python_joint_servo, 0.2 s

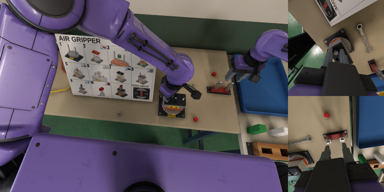R joints 115 68 51 104 -60 -86 57, 484 -361 132, 0 0 -100, 0 -100 0, 38. L joints 126 -11 50 101 -36 -52 143, 367 -75 119, 0 0 -100, 74 -67 0, 22. Torso joints 837. Base. Head 6 66. Camera 109 6 679, 41 4 -91, 10 -99 0
right.servo_j([1.999, 1.180, 0.888, 1.807, -1.040, -1.497, 0.989])
right.gripper.move(0.038)
left.servo_j([2.198, -0.193, 0.868, 1.763, -0.637, -0.915, 2.501])
left.gripper.move(0.022)
torso.move(0.837)
base.move(0.000, 0.000, 0.000)
head.move(0.102, 1.150)

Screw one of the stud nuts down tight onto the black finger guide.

right.servo_j([2.000, 1.179, 0.888, 1.807, -1.039, -1.497, 0.990])
left.servo_j([2.246, -0.233, 0.837, 1.768, -0.577, -0.866, 2.658])
left.gripper.move(0.000)
